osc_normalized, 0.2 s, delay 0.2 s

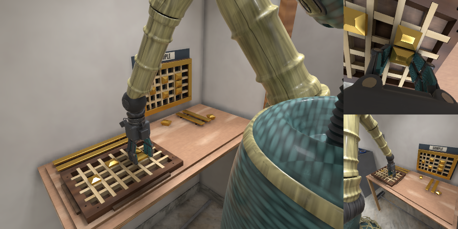R 612 -140 53, 0 -1 -100, -22 -97 1, 59. Camera 96 336 533, 55 -73 -41, -81 -59 -3

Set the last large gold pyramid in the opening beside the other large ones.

[0.007, -0.020, 0.073, 0.000, 0.000, 0.000, -0.06]
